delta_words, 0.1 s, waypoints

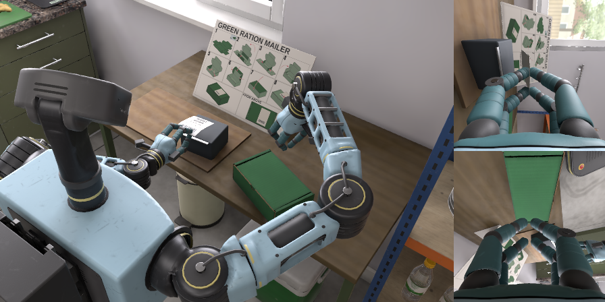R 161 732 844, -16 95 27, -86 0 -51, 3, tips 19 -10 131, 19 9 131, -19 10 131, -19 -10 131. L -119 808 967, 49 4 87, 1 -100 4, 0, tips 19 6 131, 19 -6 130, -19 -6 130, -19 6 130. Base. Camera 1815, 1 68 74, 100 -1 0

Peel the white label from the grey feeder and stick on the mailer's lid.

R right 0 ccw 1 open 1t500501499i500500500m500501499r500500500 L down 1 away 1 tipaway 1 cw 1t500490495i500514493m500513493r500485492 B500500500
